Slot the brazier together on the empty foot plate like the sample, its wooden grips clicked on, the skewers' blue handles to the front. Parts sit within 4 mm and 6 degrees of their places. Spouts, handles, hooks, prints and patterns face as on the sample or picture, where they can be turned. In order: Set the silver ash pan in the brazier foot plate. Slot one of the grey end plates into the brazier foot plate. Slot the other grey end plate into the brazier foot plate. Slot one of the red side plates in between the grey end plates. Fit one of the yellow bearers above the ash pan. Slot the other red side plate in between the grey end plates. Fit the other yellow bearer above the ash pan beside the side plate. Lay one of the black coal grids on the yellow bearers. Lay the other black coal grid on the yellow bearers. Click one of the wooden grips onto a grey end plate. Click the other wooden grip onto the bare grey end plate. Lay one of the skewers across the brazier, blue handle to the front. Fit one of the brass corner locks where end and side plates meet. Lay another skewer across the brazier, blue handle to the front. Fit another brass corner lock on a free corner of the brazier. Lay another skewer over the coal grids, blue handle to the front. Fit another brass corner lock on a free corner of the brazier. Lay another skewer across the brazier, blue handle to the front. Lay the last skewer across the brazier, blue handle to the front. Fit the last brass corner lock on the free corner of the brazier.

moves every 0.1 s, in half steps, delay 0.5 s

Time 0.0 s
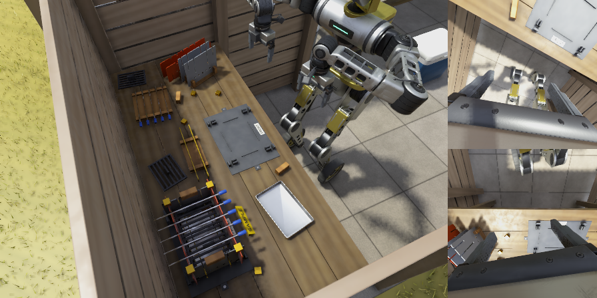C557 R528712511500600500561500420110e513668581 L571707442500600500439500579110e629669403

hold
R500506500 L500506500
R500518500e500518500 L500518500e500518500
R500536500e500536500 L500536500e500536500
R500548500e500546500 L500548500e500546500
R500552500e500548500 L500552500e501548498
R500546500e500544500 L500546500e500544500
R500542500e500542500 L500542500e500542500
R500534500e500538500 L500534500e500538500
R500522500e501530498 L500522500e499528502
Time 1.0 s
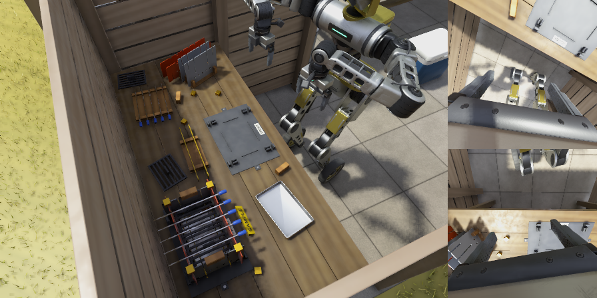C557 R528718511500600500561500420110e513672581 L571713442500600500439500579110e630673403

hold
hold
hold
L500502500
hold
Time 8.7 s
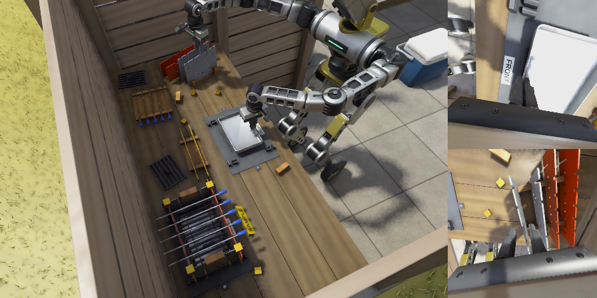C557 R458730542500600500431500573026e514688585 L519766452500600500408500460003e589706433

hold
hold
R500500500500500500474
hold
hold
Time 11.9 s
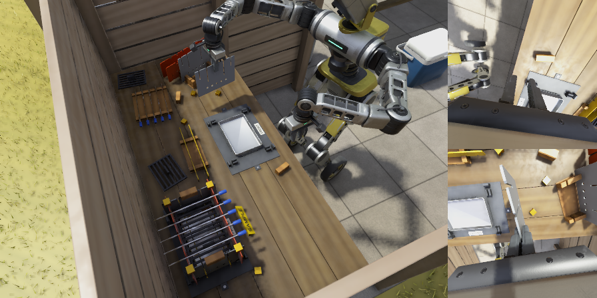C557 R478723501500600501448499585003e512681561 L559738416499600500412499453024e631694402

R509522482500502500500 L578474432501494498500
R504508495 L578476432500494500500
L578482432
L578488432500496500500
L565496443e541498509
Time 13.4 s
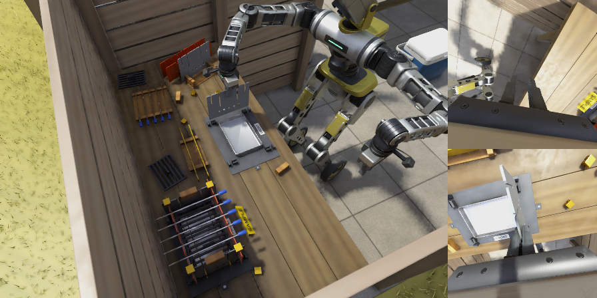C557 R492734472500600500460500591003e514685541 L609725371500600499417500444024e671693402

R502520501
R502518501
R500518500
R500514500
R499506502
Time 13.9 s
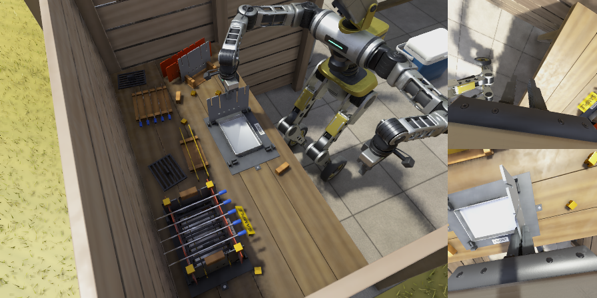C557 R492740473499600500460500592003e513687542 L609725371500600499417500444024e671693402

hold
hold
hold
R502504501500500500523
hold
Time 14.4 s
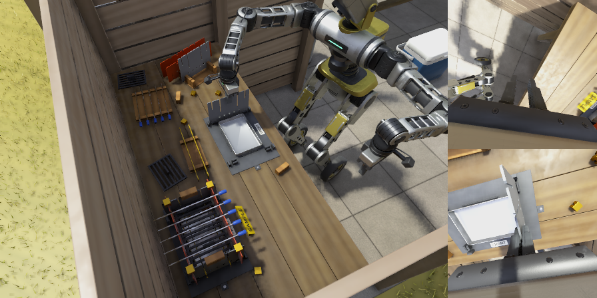C557 R492745473499600500460500592003e513690542 L609725371500600499417500444024e671693402

hold
hold
R498494499
R498480499
R500460500
R502444501
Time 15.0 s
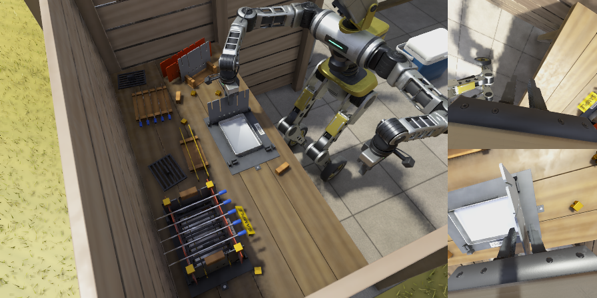C557 R493745473499600500460500592026e513690542 L609725372500600499417500444024e671693402

R500446500
R500458500
R500476500
hold
hold
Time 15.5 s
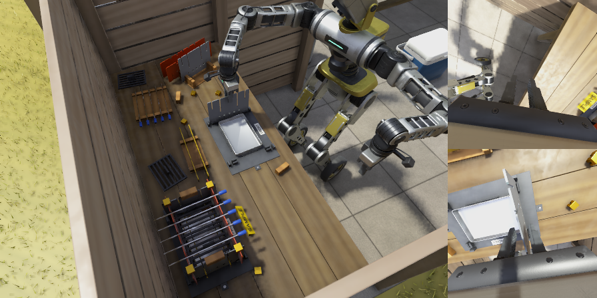C557 R492739473499600500460500592026e513688542 L609725371500600499417500444024e671693402

hold
B503500498
B512500494
B525500488
B539499481
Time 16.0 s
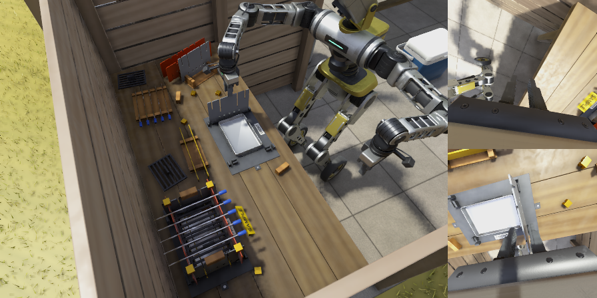C557 R492731473499600500460500592026e514684542 L609725371500600499417500444024e671693402

B549499476
R498502501 B557499472
L498500499 B561498470
B562498469
L498500501 B561498470
B556499472
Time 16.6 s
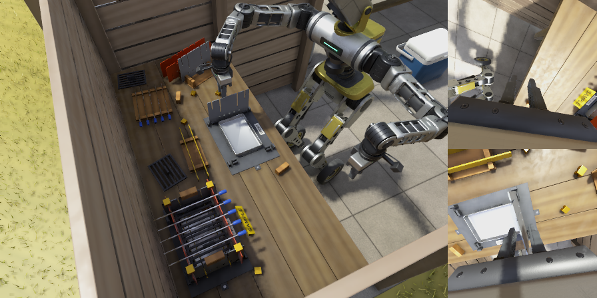C557 R483731472499600500463500593026e507684540 L597725366500600499415499447024e659693394

B548499475
R502498501 B538499480
L504498501 B527499487
R502498499 B514500494
hold
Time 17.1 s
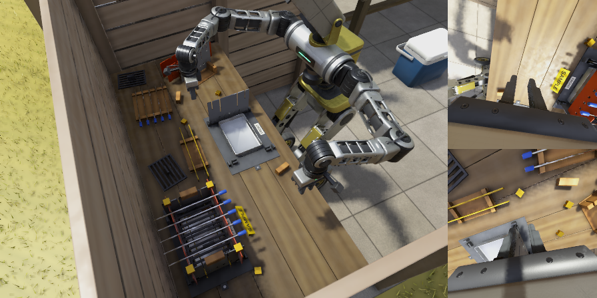C557 R451732470499600500474500597026e482684535 L552725353500600499410500456024e617693373

hold
hold
hold
hold
hold
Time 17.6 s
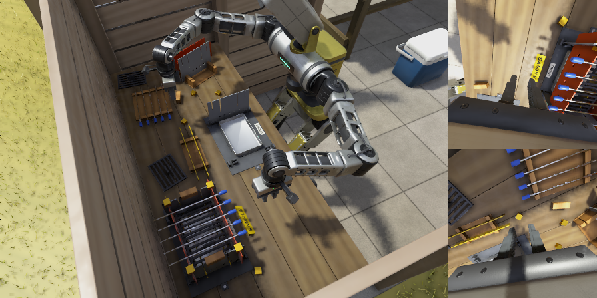C557 R432732471500600500480500598026e468684534 L525726347500600499407500462024e592693364

R497498518500496500500
R495494540500492500500
R494488569500488500500
R493486587500484500500
R496486598500482500500
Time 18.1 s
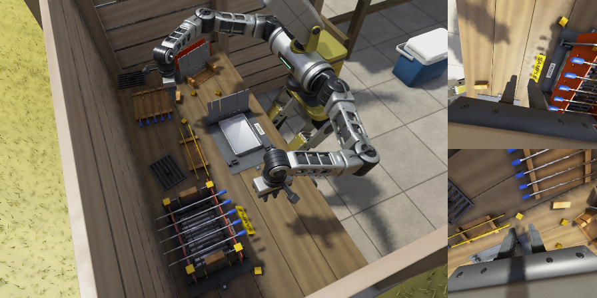C557 R433731471499600500480500598026e468684533 L526725347500600499407500462024e593693364

R500486599500482500500
R506486601501480498500
R510488600501480498500
R515488599500480500500
R519490598500480500500
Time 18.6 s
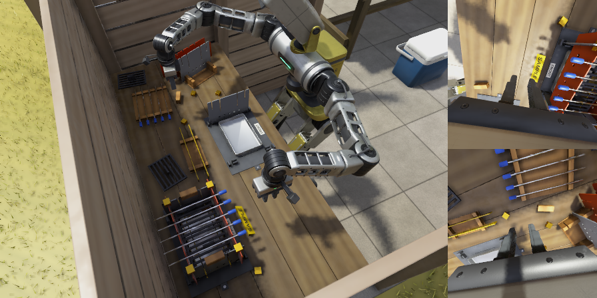C557 R431729487499600500470500595026e468684546 L526725347500600499407500462024e593693364

R525492598502480499500
R530492597502482499500
R534494596501482498500
R539500593500480500500
R540506588500482500500
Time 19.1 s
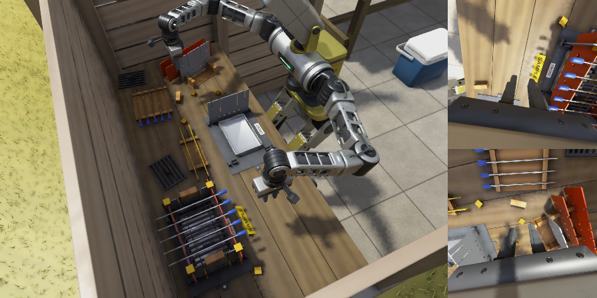C557 R434726514499600499453500588026e475685570 L526725347500600499407500462024e593693364

R540510581501484498500
R532518558501488498500
R520522534502492501500
R508516515
hold
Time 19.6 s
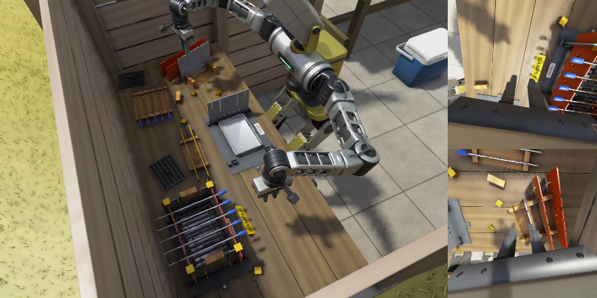C557 R443725540499600499438500578026e488690590 L526725347500600499407500462024e593693364

hold
hold
R500522500499500498500
R500544500
R500558500
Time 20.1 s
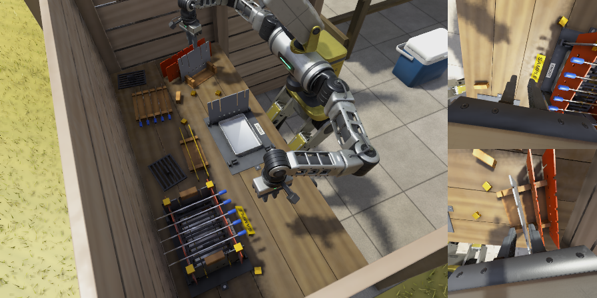C557 R449729551499600500432500573026e499695600 L526725347500600499407500462024e593693364

R500558500
R500544500
R500528500
R500514500
hold
hold
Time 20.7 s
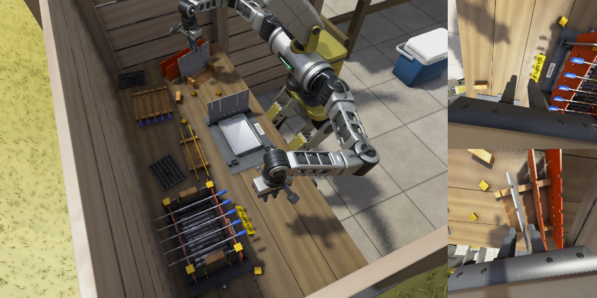C557 R449737551501600500431501573026e500696600 L526725347500600499407500462024e593693364

R500498500500500500474
hold
hold
R500500500
R500496500
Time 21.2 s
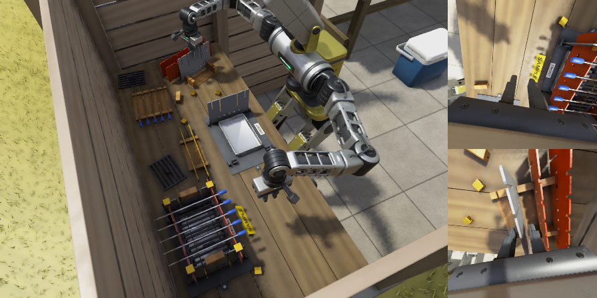C557 R449744551501600500432501573026e501697601 L526725347500600499407500462024e593693364

R500478500
R500452500
R499420498
R501400490
R503406459500502500500e466468472
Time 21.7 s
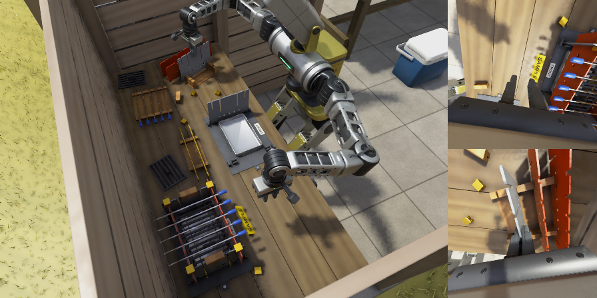C557 R449743551500600500432501573003e501697601 L526725347500600499407500462024e593693364

R505424427500504500500e453458458
R507440406499506502500
R511450399499506502500
R514456396500506500500
R516460395500506500500
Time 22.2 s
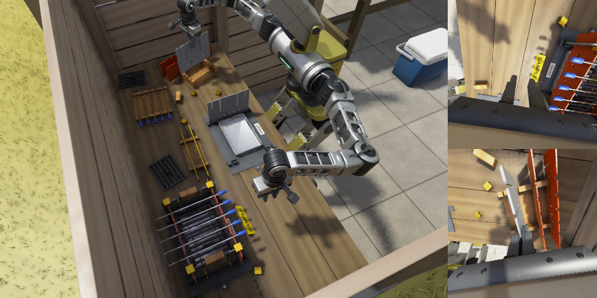C557 R449726550501600500432501573003e498695599 L526725347500600499407500462024e593693364

R521464394500506500500
R525466393500508500500e472446428
R529470394500508500500e479444426
R532470397499506502500e482454422
R536476398499506502500e483464419
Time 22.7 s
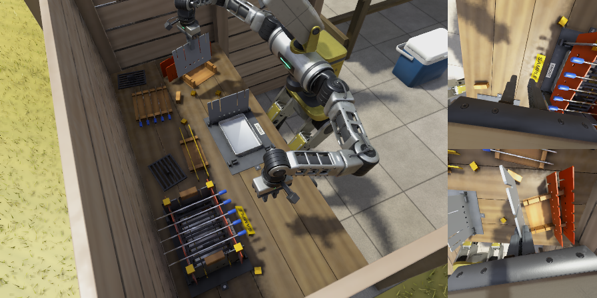C557 R452713524501600500436501577003e485685585 L526725347500600499407500462024e593693364

R540478397500506500500e488466414
R544480398500506500500e494470414
R548482399498508499500e501472413
R551484402498508501500e505474412
R555488403500506500500e511476412
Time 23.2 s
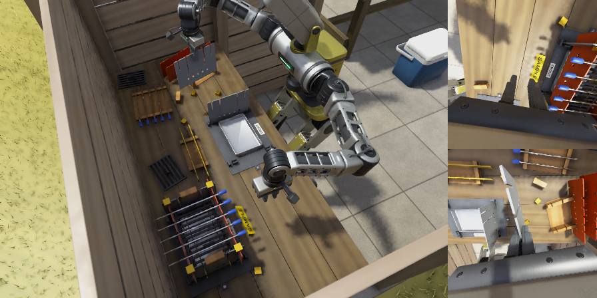C557 R459705495501600500441500581003e476672564 L526725347500600499407500462024e593693364

R559492406500506500500
R563496407500508500500
R568502411500508500500
R569508413500506500500
R572514418498506501500
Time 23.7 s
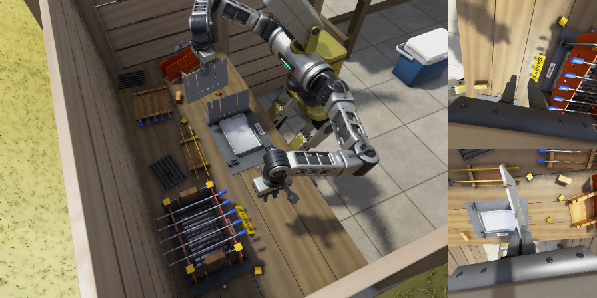C557 R472701467501600500447501585003e475664540 L526725347500600499407500462024e593693364

R573520420498506501500
R574528425500506500500
R573540429500506500500
R569554438500506500500
R562566446500504500500
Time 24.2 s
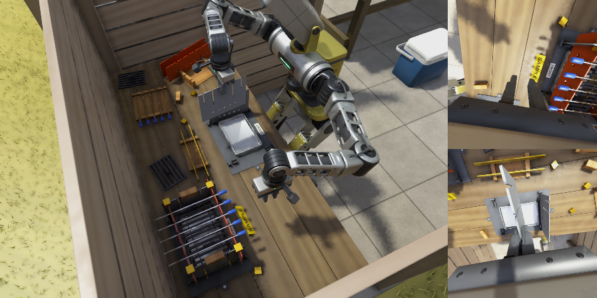C557 R490703443501600500453500588003e481661515 L526725347500600499407500462024e593693364

R549580457500504500500
R535588470
R518574486
R507550496
R502524501
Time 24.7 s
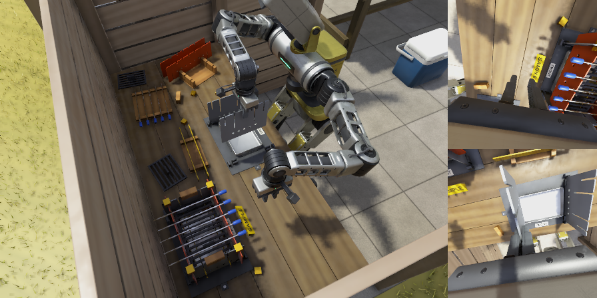C557 R509715423500600500458500591003e491664495 L526725347500600499407500462024e593693364

hold
hold
hold
hold
hold
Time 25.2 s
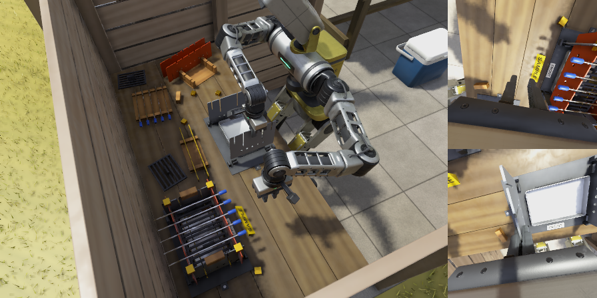C557 R516734418500600500460500591003e494673486 L526725347500600499407500462024e593693364

R500494500
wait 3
R501510502500502500500
R501524502
R501526502
R501520502
R500520500
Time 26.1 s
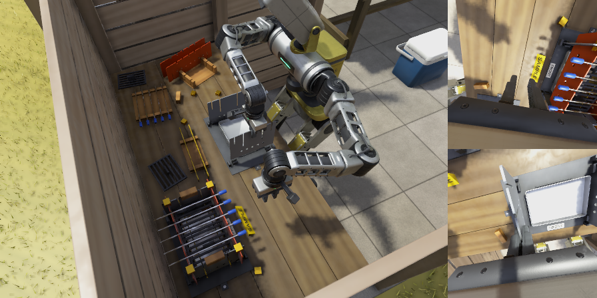C557 R516734418500600500460500591003e494673486 L526725347500600499407500462024e593693364

R500520500
R500518500
R502514501
R502506501
hold
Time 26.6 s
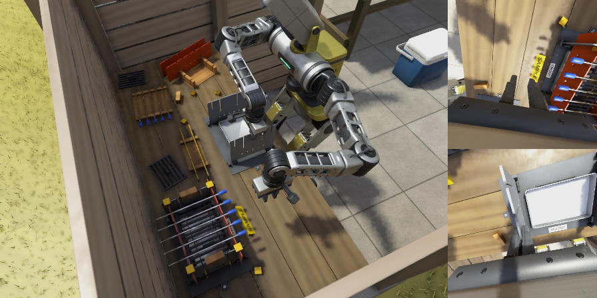C557 R516739418500600500460500592003e493675486 L526725347500600499407500462024e593693364

hold
R502502501501500498523
hold
hold
hold
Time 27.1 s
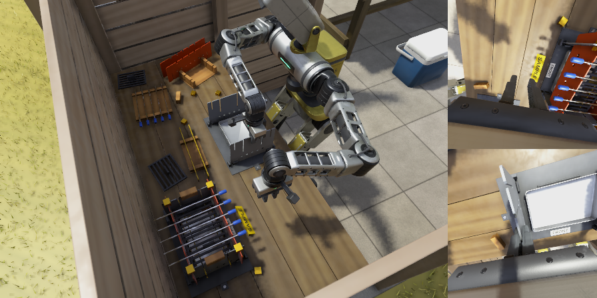C557 R516745418500600500460500592003e493678485 L526725347500600499407500462024e593693364

R499488502
R498468501
R496444505
R492426512
R480430536500496500500
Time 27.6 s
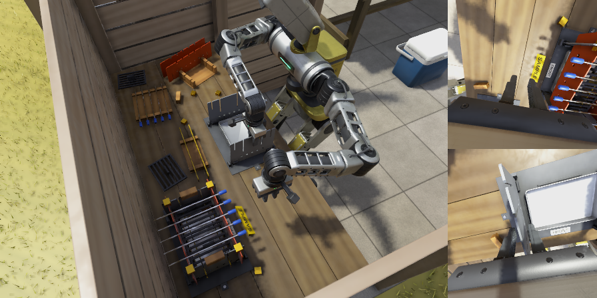C557 R517745418501600500460500592026e493678485 L526725347500600499407500462024e593693364

R465456569500494500500
R451480590500494500500
R447490597500494500500
R449496598502494501500
R449498598502494501500
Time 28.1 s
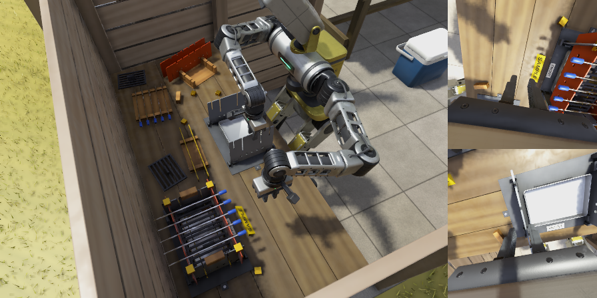C557 R516734419501600500460500592026e493673488 L526725347500600499407500462024e593693364

R446500599502492501500
R446502599500492500500
R449504598500494500500
R449504596502494501500
R449504596502494499500
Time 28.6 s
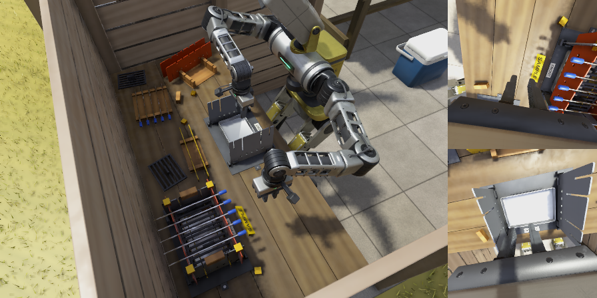C557 R504727442500600499455501589026e480667510 L526725347500600499407500462024e593693364

R449506598502494499500
R447506597502494501500
R447506597502492501500
R449508596500492500500
R449508596500494500500
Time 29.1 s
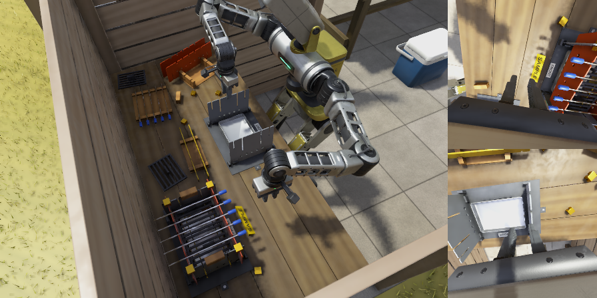C557 R490727469500600499450501586026e472670539 L526725347500600499407500462024e593693364

R449508596502494501500
R447510595502494501500
R447510595500494500500e545526570
R449510598500494500500
R449512596501492502500
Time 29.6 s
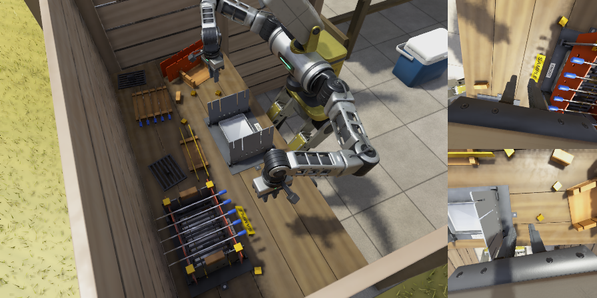C557 R475729495501600499444501583026e475678568 L526725347500600499407500462024e593693364

R449516596502492501500
R447516595502494501500
R449516596502494501500
R450520594499494502500
R450524592499494502500
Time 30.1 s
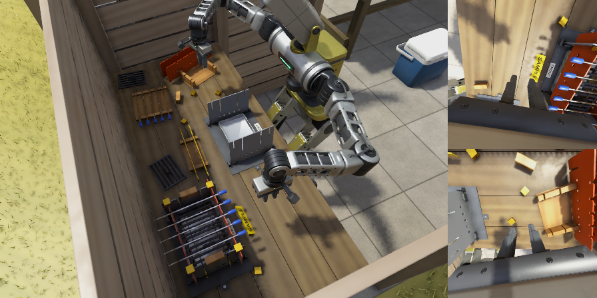C557 R461732522501600499439501579026e487687589 L526725347500600499407500462024e593693364

R458526578502494501500
R471528552
R484522527
R493510511499498502500
hold
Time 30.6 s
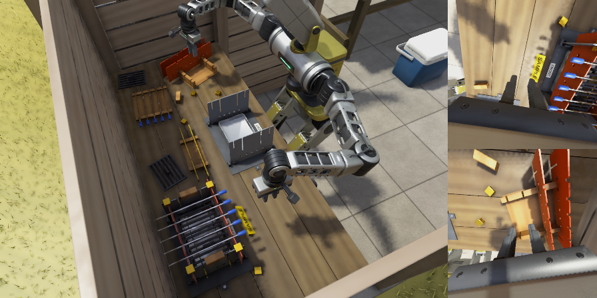C557 R448736548501600499435501576026e497694599 L526725347500600499407500462024e593693364

hold
hold
hold
hold
R501500498
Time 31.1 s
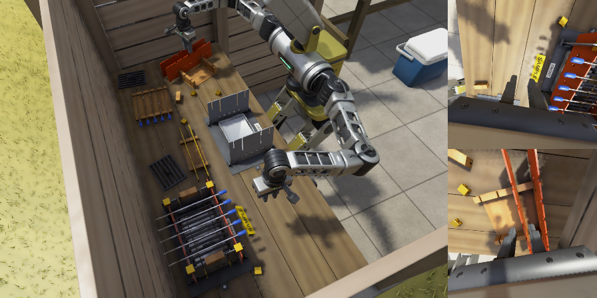C557 R441742561500600500432500573026e500697601 L526725347500600499407500462024e593693364

hold
R501500498
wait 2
R500522500
R499544502
R499558502
R500558500
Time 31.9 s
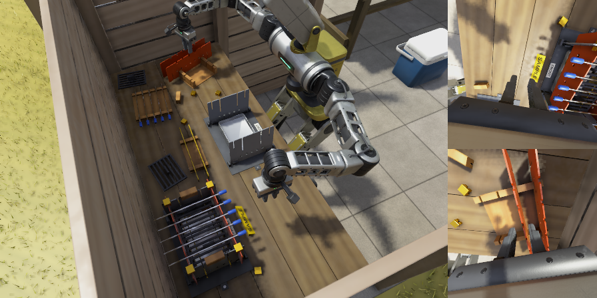C557 R441742560500600500432500573026e500697601 L526725347500600499407500462024e593693364

R500544500
R500528500
R500512500
R500504500
hold
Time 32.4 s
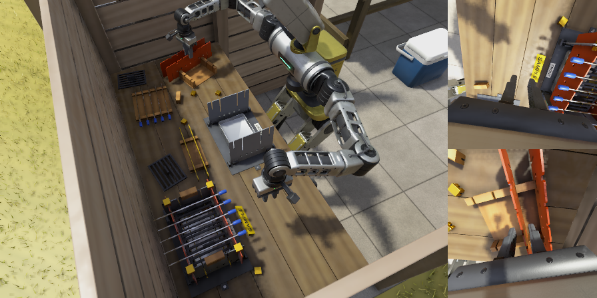C557 R441752560500600500432500573026e500698601 L526725347500600499407500462024e593693364

R500500500501500498474
hold
hold
hold
R501488498
R501468498500500500500
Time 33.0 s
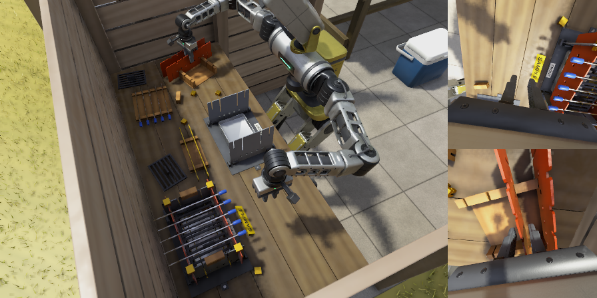C557 R441757561500600500432500573026e500698601 L526725347500600499407500462024e593693364

R501438498
R501410498
R509406484499494502500
R527420455499486502500
R541436432500480500500e487482488
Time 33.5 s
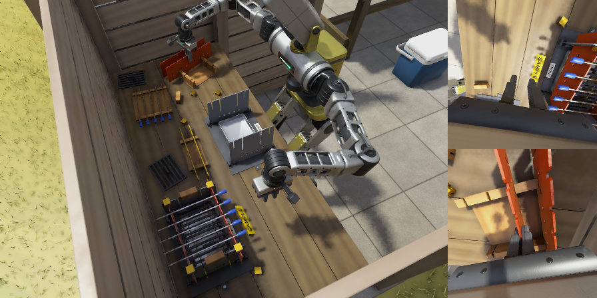C557 R441757561501600500432500573003e500698601 L526725347500600499407500462024e593693364

R549448420500476500500e481478485
R552454415500474500500e475476479
R557460414500474500500e473474476
R557462414500474500500
R558464416500474500500
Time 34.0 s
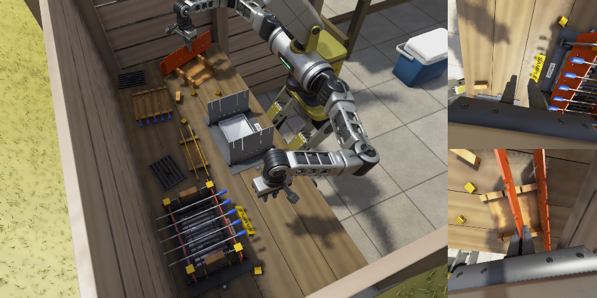C557 R443737556500600500428500570003e499696600 L526725347500600499407500462024e593693364

R558466414498472499500
R558466414498472499500
R560468415500472500500e463458444
R563470413500474500500e465454439
R563470413499474498500e467454431
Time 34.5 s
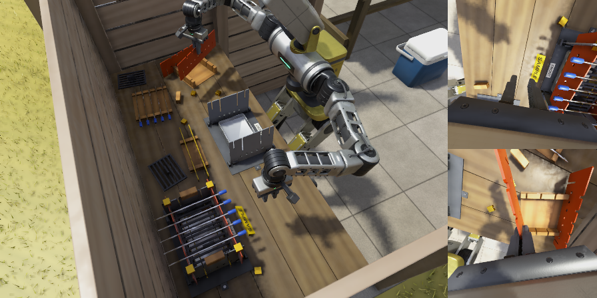C557 R458726534500600501414500551003e492689594 L526725347500600499407500462024e593693364

R564472416499472498500e470456426
R564474416498472499500e476454419
R566474416500472500500
R566476416500472500500
R567478414498472499500
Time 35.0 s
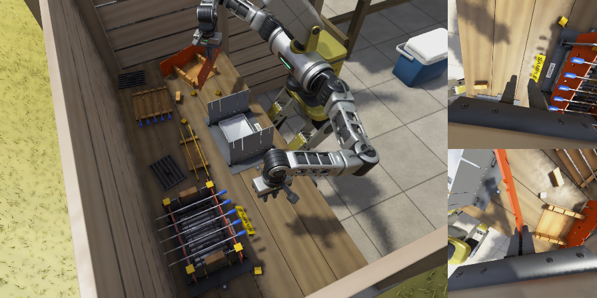C557 R474718511500600501404499528003e482679580 L526725347500600499407500462024e593693364

R568480417498474499500
R570484417498474499500e506466402
R570488417498472499500e514470402
R571492420498472499500e519478399
R571500422498472499500e523486401
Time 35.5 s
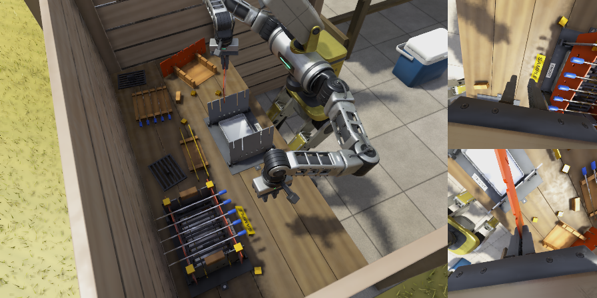C557 R491712489500600502400500501003e476667558 L526725347500600499407500462024e593693364

R568512425500474500500e526494405
R556524440501480498500e523502423
R535530464499488498500
R513526483498494499500
R502512494
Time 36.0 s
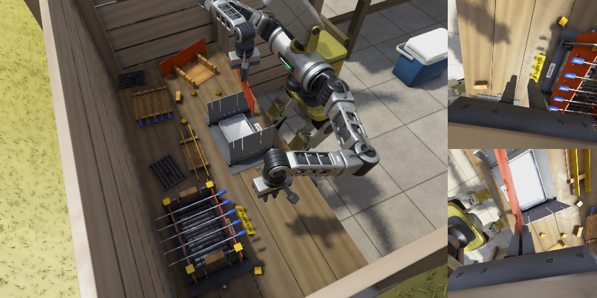C557 R510709466500600501403500476003e478660530 L526725347500600499407500462024e593693364

hold
hold
hold
hold
R498510506
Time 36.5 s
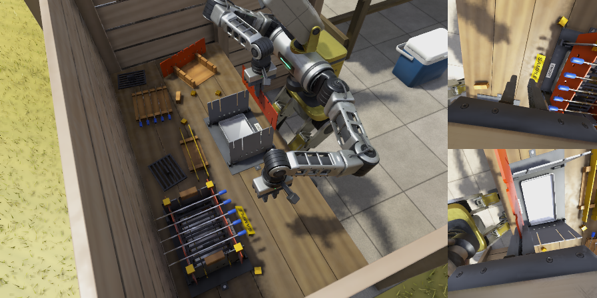C557 R523715453500600501408500460003e482660513 L526725347500600499407500462024e593693364

R496526507
R496530505
R499526502
R499530502502500501500
R499540502505502504500
R500538500507500504500
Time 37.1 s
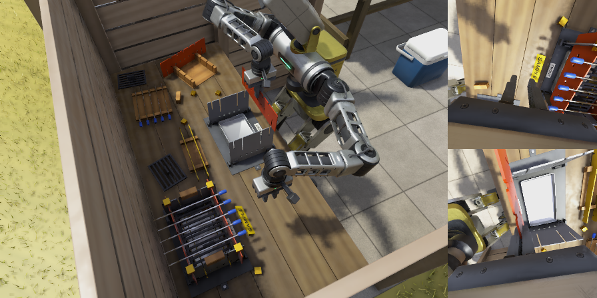C557 R522718454500600501408500460003e482661513 L526725347500600499407500462024e593693364

R501532498506500502500
R499524498
R500516500
R501506496
R504502493
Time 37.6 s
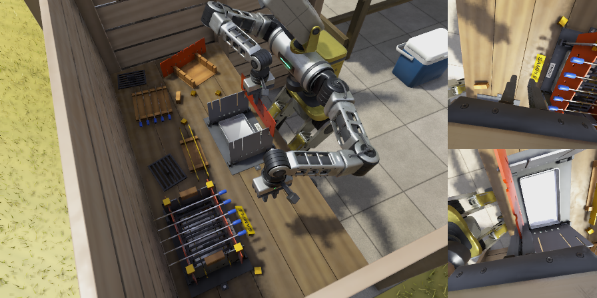C557 R522727454499600502408500460003e480665511 L526725347500600499407500462024e593693364

R502500494496500499500
R500504500492500498500
R499510504
R499518504496500499500
R500530500
